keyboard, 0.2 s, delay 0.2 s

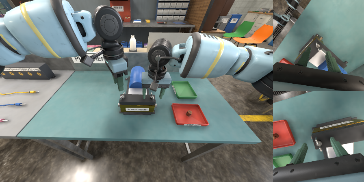R 77 328 295, 1 100 -1, -100 1 2, 69. L -76 251 293, 0 100 0, -48 0 88, 45. Base. Head 0 45. Camera 438, 0 71 71, 100 0 0

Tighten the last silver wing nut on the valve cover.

R> a1 L> a40 r1 s17
